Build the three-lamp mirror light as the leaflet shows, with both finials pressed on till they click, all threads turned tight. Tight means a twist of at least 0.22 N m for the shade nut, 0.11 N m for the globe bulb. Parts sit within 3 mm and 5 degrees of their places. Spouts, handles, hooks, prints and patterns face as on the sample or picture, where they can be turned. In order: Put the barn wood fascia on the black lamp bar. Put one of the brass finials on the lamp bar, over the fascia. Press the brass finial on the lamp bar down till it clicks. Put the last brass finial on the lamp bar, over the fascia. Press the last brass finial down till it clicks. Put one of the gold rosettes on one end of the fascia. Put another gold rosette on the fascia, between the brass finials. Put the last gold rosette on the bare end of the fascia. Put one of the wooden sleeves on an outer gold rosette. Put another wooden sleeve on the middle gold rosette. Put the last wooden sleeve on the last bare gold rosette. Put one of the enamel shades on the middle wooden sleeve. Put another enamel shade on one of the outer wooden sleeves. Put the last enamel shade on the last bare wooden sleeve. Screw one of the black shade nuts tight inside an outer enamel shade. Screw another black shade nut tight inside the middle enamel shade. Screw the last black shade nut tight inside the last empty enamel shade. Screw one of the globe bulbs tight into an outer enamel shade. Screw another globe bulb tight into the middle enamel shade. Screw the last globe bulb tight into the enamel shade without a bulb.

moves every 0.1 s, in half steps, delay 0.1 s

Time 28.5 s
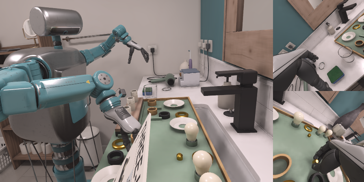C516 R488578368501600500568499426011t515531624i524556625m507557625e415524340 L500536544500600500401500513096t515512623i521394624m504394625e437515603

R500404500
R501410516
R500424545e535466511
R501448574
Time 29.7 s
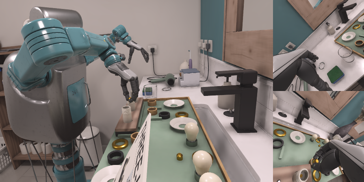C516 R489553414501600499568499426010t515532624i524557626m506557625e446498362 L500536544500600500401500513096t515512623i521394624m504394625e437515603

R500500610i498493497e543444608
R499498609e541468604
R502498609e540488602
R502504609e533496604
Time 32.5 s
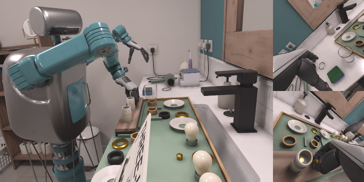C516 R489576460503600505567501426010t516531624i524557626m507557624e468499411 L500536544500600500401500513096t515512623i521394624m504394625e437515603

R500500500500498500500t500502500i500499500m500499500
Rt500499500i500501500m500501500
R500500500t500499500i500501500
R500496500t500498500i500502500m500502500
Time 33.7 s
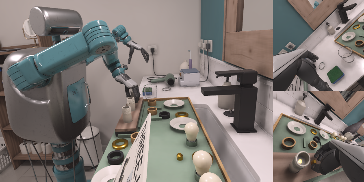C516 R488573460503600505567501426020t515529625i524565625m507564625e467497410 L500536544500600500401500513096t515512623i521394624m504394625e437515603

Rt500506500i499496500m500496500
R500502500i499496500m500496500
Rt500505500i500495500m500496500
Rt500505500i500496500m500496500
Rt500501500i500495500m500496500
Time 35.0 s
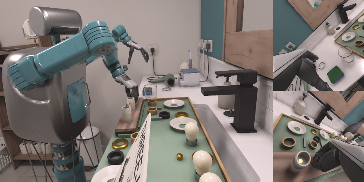C516 R488574460504600505567501426004t515536624i524554625m507556625e467498411 L500536544500600500401500513096t515512623i521394624m504394625e437515603

hold
Rt501507498
hold
R500520500t501505498i500498499m500497499
R500508500t500502500i500499500m500499500
R500490500t500499500i500501500m500501500
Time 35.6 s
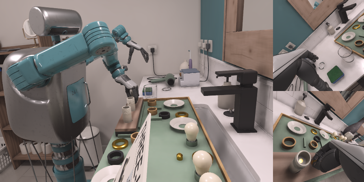C516 R488574460504600505567501426005t515536624i524555625m506556625e468498411 L500536544500600500401500513096t515512623i521394624m504394625e437515603

R500458500i500502500m500502500
R500424500t500498500i500502500e480452487
R500404500t500493500i500508500m500507500
R503404493500502500500t500488500i500513500m500512500
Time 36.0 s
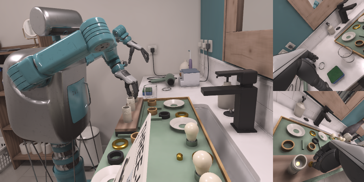C516 R488566460503600505567501426007t515535624i524556625m507558625e466493409 L500536544500600500401500513096t515512623i521394624m504394625e437515603

R516434457499504503500t500489500i500513500m500512500
R528470419499506503500m500507500
R534500399498506501500
R538514397498504501500e481510416
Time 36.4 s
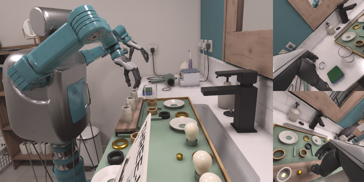C516 R491551452503600504565502424032t515523624i524570625m507571625e461487399 L500536544500600500401500513096t515512623i521394624m504394625e437515603

R536520398498504501500
R535520396497506499500
R535522396498506501500
R538522397498506501500
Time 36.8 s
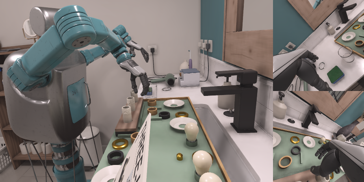C516 R499555430502600503562501422034t515522624i524571625m507571625e457490382 L500536544500600500401500513096t515512623i521394624m504394625e437515603

R538522397e468522437
R535522396497504499500e466516446
R535520396497506499500
R538520397498506501500
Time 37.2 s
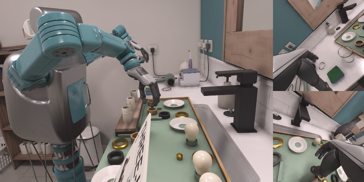C516 R507560407501600503559501420034t515522624i524571625m507571625e450495368 L500536544500600500401500513096t515512623i521394624m504394625e437516603

R538522397498506501500
R536522398
R536522398497504499500e482522474
R534526399498504501500e485520479
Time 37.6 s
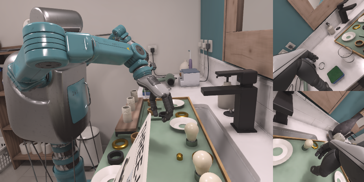C516 R515564385501600502556501417034t515522624i524571625m507571625e445501359 L500536544500600500401500513096t515512623i521394624m504394625e437516603

R532530407498506501500e492518486
R529536421
R519536451499504498500
R508530479499504498500
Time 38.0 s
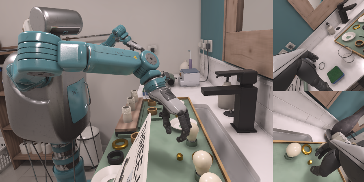C516 R521570366499600501554501416034t515522624i524571625m507571625e443506356 L500536544500600500401500513096t515512623i521394624m504394625e437515603

R501516494
R500506500
hold
hold
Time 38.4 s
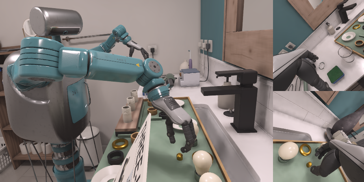C516 R522575363500600500552500415034t515522624i524571625m507571625e443508356 L500536544500600500401500513096t515512623i521394624m504394625e437515603

hold
hold
R501500502
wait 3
R499510503
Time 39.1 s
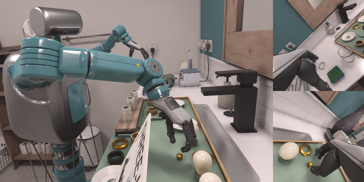C516 R523575363500600500552500415034t515522624i524571625m507571625e444508356 L500536544500600500401500513096t515512623i521394624m504394625e437515603

R499522503
R499536503
R500542500
R500536500
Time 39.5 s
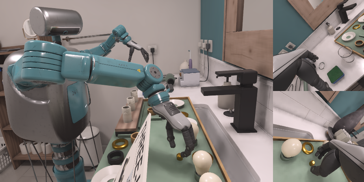C516 R522580363500600500552500415034t515522624i524571625m507571625e444510356 L500536544500600500401500513096t515512623i521394624m504394625e437515603

R500524500
hold
R500504500
hold
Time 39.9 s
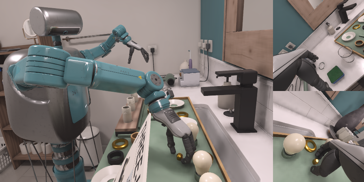C516 R523584363500600500552500415034t515522624i524571625m507571625e445512356 L500536544500600500401500513096t515512623i521394624m504394625e437515603

hold
Rt500503500i500498500m500498500
Rt500505500i500496500m500496500
Rt500505500i500496500m500496500
Rt500504500i500496500m500495500
Rt500504500i500496500m500495500
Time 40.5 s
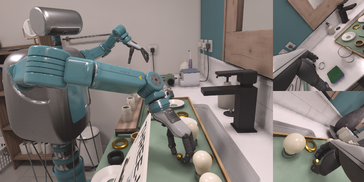C516 R523584363500600500552500415025t515527624i524567625m507567625e445513357 L500536544500600500401500513096t515512623i521394624m504394625e437515603

Ri500496500m500495500
Rt500504500i500496500m500495500
Ri500496500m500495500
Rt500504500i500496500m500495500
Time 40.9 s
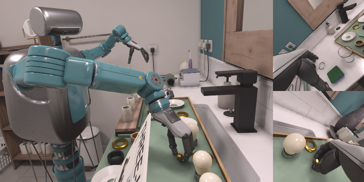C516 R523584363500600500552500415016t515531624i524562625m507561625e445513357 L500536544500600500401500513096t515512623i521394624m504394625e437515603

Rt500499500i500495500m499500500
Ri500495500m500501500
Rt500502500i499500500m500499500
Rt501508498i499499499m500496499
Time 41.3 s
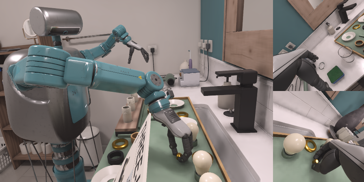C516 R523584363500600500552500415014t515530624i524558626m506560625e445513357 L500536544500600500401500513096t515512623i521394624m504394625e437515603

Rt501510498m500495498
R500498500t501508498i500497499
R500486500i500496499
R498470501t500509497m500495498e496480500
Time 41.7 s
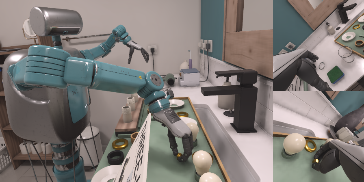C516 R523584363500600500552500415011t515533624i524559625m507559625e445512357 L500536544500600500401500513096t515512623i521394624m504394625e437515603

R496444505498498501500
R494422513498496501500
R479426541500494500500t500508498
R461442571500494500500
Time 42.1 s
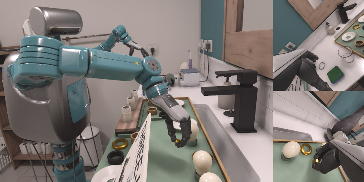C516 R521571366500600500554500416011t515533624i524559625m507559625e443507356 L500536544500600500401500513096t515512623i521394624m504394625e437515603

R451456589500494500500e496466509
R448464595500494500500t501510497i499495498e502466515
R448470598501494502500t501512496m499494497e507468519
R448472595501494502500i499494498m499493497
